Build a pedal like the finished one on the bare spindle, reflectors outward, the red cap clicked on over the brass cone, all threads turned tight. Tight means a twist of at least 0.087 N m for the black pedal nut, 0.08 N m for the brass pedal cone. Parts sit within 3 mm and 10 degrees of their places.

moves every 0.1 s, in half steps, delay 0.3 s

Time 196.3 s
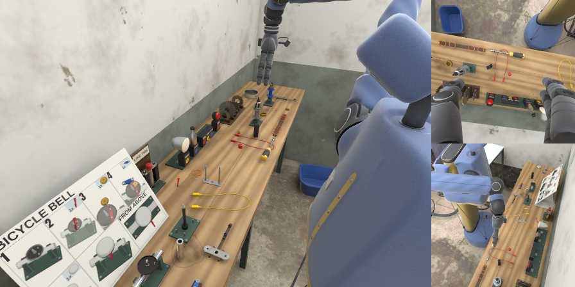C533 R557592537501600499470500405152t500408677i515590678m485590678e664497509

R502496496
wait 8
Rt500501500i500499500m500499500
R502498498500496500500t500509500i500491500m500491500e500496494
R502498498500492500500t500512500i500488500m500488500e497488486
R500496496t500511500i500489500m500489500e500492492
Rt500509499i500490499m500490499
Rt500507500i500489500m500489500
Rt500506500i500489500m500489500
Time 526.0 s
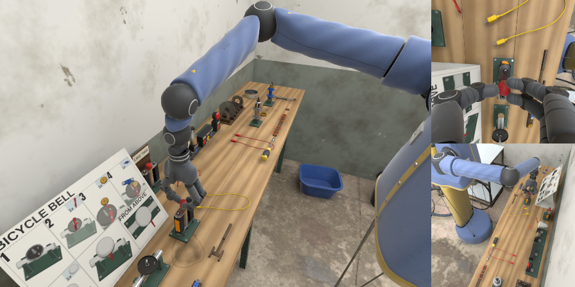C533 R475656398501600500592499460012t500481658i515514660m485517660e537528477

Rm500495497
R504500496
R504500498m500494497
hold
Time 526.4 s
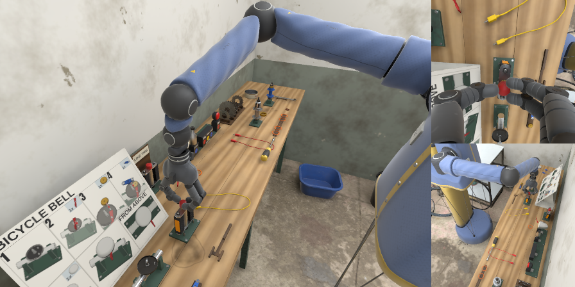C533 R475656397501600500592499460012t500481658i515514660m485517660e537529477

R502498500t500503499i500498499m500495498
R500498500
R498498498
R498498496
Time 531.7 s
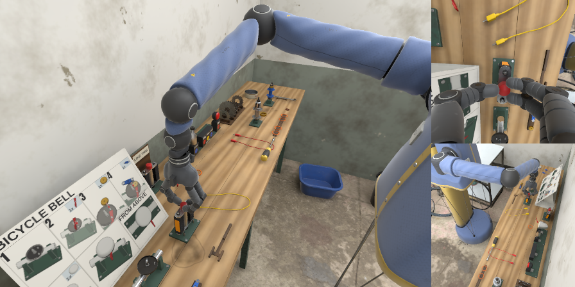C533 R476658398501600500592499460012t500481658i515514661m485517661e537531477

Rt500496500i500505500m500505500
Rt500495500i500510499m500504499
Rt500497500i500508499
Ri500504500
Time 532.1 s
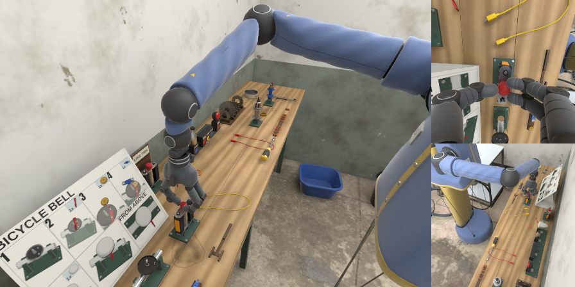C533 R476658398501600500592499460015t500480658i515515661m485519661e537531477

hold
Rt500500501i500499500
hold
R502500498
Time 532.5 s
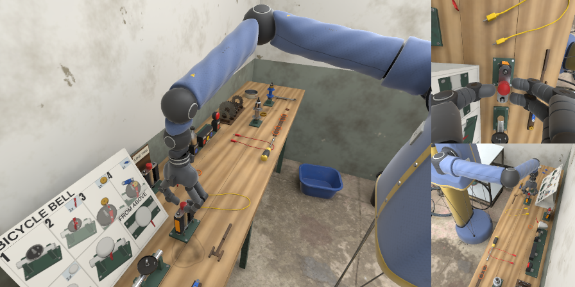C533 R475658397501600500592499460026t500475658i515524660m485523660e537531477

hold
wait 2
R500472496
R502444496t500496500i500504500m500505500
R514424493t500489500i500511500m500511500
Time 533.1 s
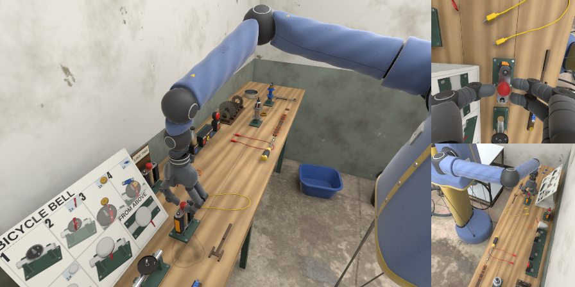C533 R476659398501600500592499460026t500475659i515524660m485523660e537531477

R527418486e516442503
R549434475e518422493
R570458468e516438493
R570476468e510472501
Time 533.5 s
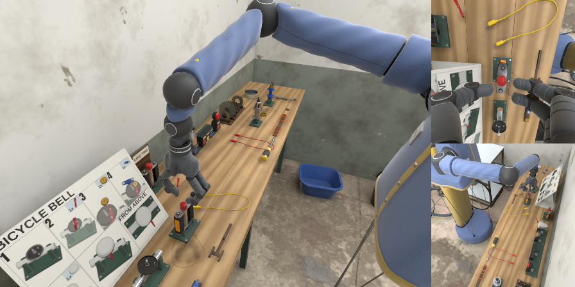C533 R477648397501600500592499460033t500471659i515527660m485527660e539525478

R558484472
R541490481
R529492486
R515494491
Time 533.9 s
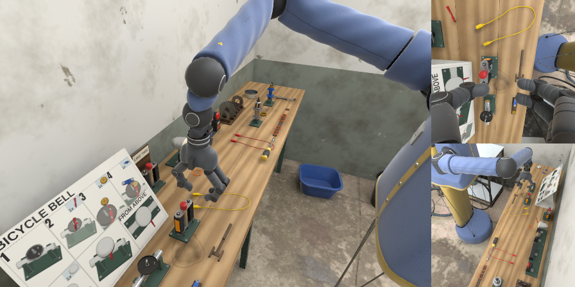C533 R491637391500600500592500460048t500464659i515534660m485534660e542511478

hold
R502498496
hold
hold
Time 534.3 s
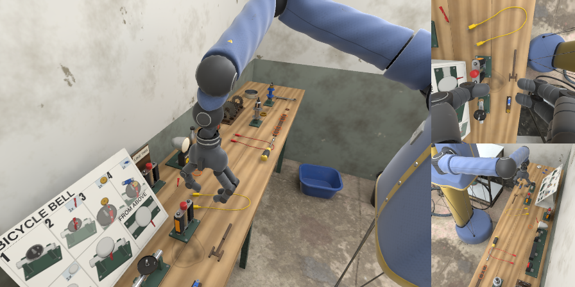C533 R496636389501600500591499460048t500464659i515535660m485534660e543510479

hold
hold
hold
hold
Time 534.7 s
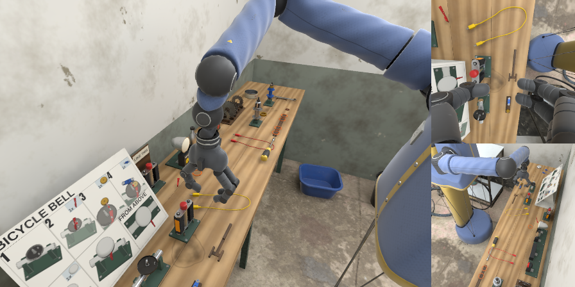C533 R496636389501600500592499460048t500464659i515535660m485534660e543510479

hold
hold
hold
hold
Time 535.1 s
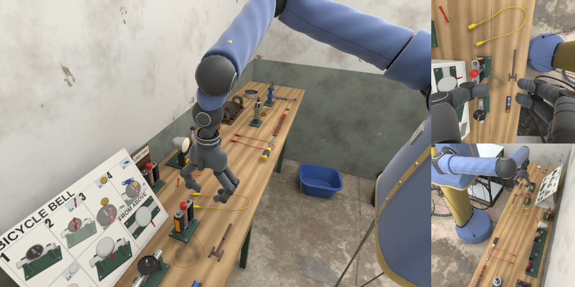C533 R496636389501600500592499460048t500464659i515535660m485534660e543510479

done
